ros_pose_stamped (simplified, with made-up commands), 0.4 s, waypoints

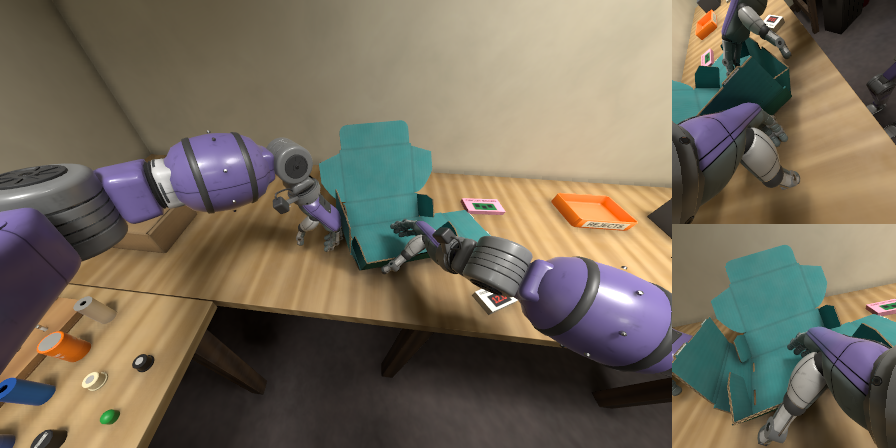R 486 -126 62, 19 68 -70, 94 -33 -7, 96, tips 15 -21 118, 21 115 119, 4 115 120, -12 116 116. L 509 51 46, -2 34 -94, -5 94 34, 51, tips 15 -14 125, 21 -79 125, 4 -80 126, -12 -79 121. Base. Head 0 46. Camera 163 0 474, 69 0 -72, 0 -100 0
right_pose: {position: {x: 0.4857, y: -0.1257, z: 0.0623}, orientation: {x: -0.760, y: -0.524, z: -0.295, w: 0.246}}
right_gripper: {position: 0.0960}
right_thumb: {thumb_x: 0.0150, thumb_y: -0.0214, thumb_z: 0.1179}
right_index: {index_x: 0.0207, index_y: 0.1148, index_z: 0.1185}
right_middle: {middle_x: 0.0039, middle_y: 0.1153, middle_z: 0.1199}
right_ring: {ring_x: -0.0124, ring_y: 0.1161, ring_z: 0.1164}
left_pose: {position: {x: 0.5092, y: 0.0512, z: 0.0462}, orientation: {x: 0.026, y: -0.985, z: -0.172, w: 0.003}}
left_gripper: {position: 0.0506}
left_thumb: {thumb_x: 0.0150, thumb_y: -0.0139, thumb_z: 0.1248}
left_index: {index_x: 0.0209, index_y: -0.0792, index_z: 0.1254}
left_middle: {middle_x: 0.0039, middle_y: -0.0797, middle_z: 0.1257}
left_ring: {ring_x: -0.0124, ring_y: -0.0795, ring_z: 0.1214}
base: {forward: 0.0000, left: 0.0000, turn_left: 0.000}
head: {pan: -0.001, tilt: 0.804}

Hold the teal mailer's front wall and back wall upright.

right_pose: {position: {x: 0.4827, y: -0.1277, z: 0.0752}, orientation: {x: -0.760, y: -0.524, z: -0.295, w: 0.246}}
right_thumb: {thumb_x: 0.0152, thumb_y: -0.0217, thumb_z: 0.1178}
right_index: {index_x: 0.0206, index_y: 0.1148, index_z: 0.1185}
right_middle: {middle_x: 0.0039, middle_y: 0.1153, middle_z: 0.1207}
right_ring: {ring_x: -0.0123, ring_y: 0.1156, ring_z: 0.1161}
left_pose: {position: {x: 0.5042, y: 0.0635, z: 0.0522}, orientation: {x: 0.026, y: -0.985, z: -0.172, w: 0.003}}
left_thumb: {thumb_x: 0.0151, thumb_y: -0.0138, thumb_z: 0.1248}
left_index: {index_x: 0.0209, index_y: -0.0794, index_z: 0.1254}
left_middle: {middle_x: 0.0039, middle_y: -0.0799, middle_z: 0.1258}
left_ring: {ring_x: -0.0124, ring_y: -0.0797, ring_z: 0.1214}
base: {forward: -0.0008, left: 0.0000, turn_left: 0.000}
head: {pan: 0.000, tilt: 0.804}
